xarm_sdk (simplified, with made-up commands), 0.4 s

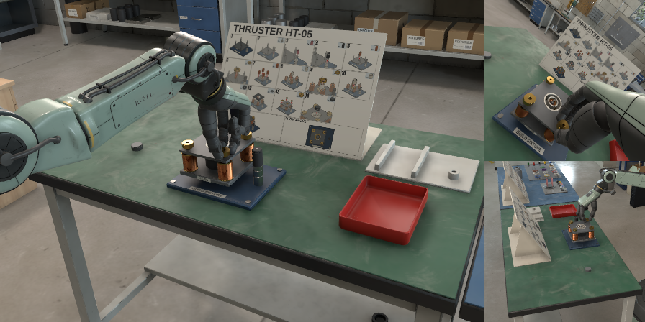R 612 95 109, 0 1 -100, 94 33 0, 15, tips 20 40 148, 31 73 150, 8 75 150, -13 49 71. Base. Camera 18 -589 565, 60 64 -47, 71 -71 -5
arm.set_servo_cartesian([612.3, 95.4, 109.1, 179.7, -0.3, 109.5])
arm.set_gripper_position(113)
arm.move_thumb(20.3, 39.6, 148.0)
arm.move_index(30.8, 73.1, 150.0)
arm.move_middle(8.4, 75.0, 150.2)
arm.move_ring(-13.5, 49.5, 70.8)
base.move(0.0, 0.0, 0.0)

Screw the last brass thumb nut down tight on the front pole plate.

arm.set_servo_cartesian([612.5, 94.9, 109.2, 180.0, -0.2, 83.6])
arm.set_gripper_position(4)
arm.move_thumb(21.0, 54.3, 143.7)
arm.move_index(29.2, 65.0, 147.5)
arm.move_middle(7.4, 64.1, 145.8)
arm.move_ring(-13.5, 51.3, 68.0)
